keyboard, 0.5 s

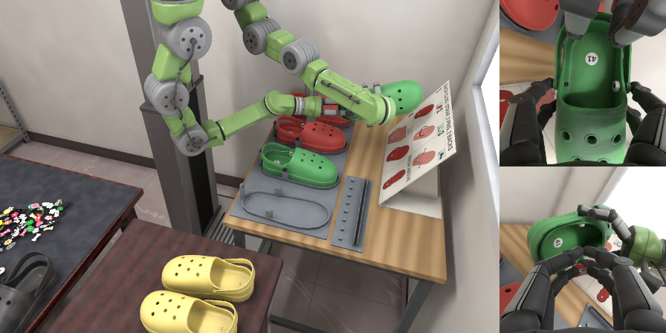R 308 687 1081, 99 12 7, 12 -55 -83, 0, tips 18 -5 146, 18 8 146, -18 14 146, -18 -13 146. L 403 689 1087, 24 48 85, -15 -84 52, 110, tips 19 75 142, 18 -51 150, -18 -41 148, -18 65 143. Base. Camera 898, -2 66 75, 100 3 0

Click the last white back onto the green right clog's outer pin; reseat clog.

R> d33 f1 w7 L> x15 thumb 0 1 1 ring 0 1 0
